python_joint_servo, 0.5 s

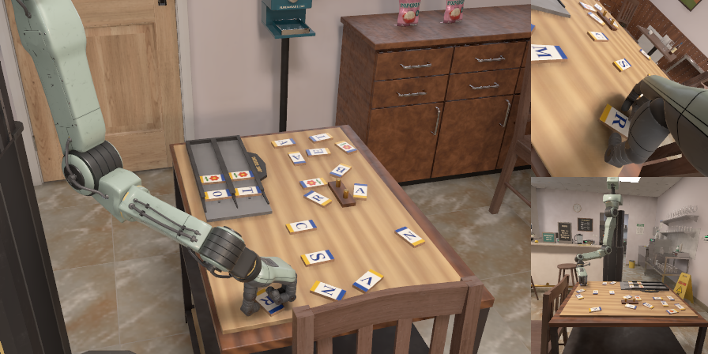R joints 34 3 82 37 -73 -77, 502 -131 15, 2 1 -100, 81 58 2, 31, tips 21 21 131, 21 91 132, 8 53 89, -14 49 79. Torso joints 799. Base. Camera 470 -1107 944, 2 85 -52, 100 -1 1
arm.servo_j([0.592, 0.057, 1.424, 0.651, -1.281, -1.345])
arm.gripper.move(0.031)
arm.move_thumb(0.021, 0.021, 0.131)
arm.move_index(0.021, 0.091, 0.132)
arm.move_middle(0.008, 0.053, 0.089)
arm.move_ring(-0.014, 0.049, 0.079)
torso.move(0.799)
base.move(0.000, 0.000, 0.000)

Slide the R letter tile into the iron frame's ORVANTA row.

arm.servo_j([0.589, 0.061, 1.395, 0.654, -1.259, -1.359])
arm.gripper.move(0.030)
arm.move_thumb(0.022, 0.023, 0.130)
arm.move_index(0.022, 0.089, 0.132)
arm.move_ring(-0.014, 0.048, 0.079)
